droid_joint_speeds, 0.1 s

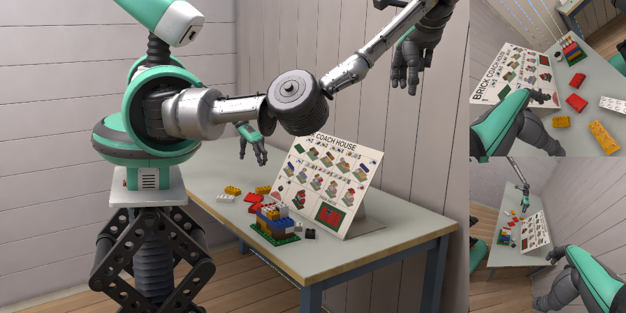R joints 99 43 -47 56 101 -111 -50, 524 -308 1287, 0 1 -100, 27 96 1, 77, tips 15 1 124, 24 93 125, 6 92 125, -10 40 66, -22 39 59. L joints 36 98 -62 98 136 -43 -87, 373 450 901, 7 4 -100, -52 85 0, 96, tips 15 9 124, 24 -104 125, 6 -103 125, -10 -40 66, -22 -39 59. Torso joints 316. Base. Camera -20 -1161 1426, 19 94 -30, 98 -20 -1

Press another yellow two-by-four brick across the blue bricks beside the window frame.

[0.00, 0.01, 0.00, 0.01, 0.00, 0.00, 0.00, 0.20, 0.000, 0.000, 0.000, 0.000, 0.000, 0.000, 0.000, 0.000, 0.000, 0.000, 0.000, 0.000, 0.000, 0.000, 0.000, -0.14, 0.06, -0.50, 0.00, 0.53, 0.30, -0.55, 0.00, 0.000, 0.000, 0.000, 0.000, 0.000, 0.000, 0.000, 0.000, 0.000, 0.000, 0.000, 0.000, 0.000, 0.000, 0.000, 0.000, 0.000, 0.000, 0.00]
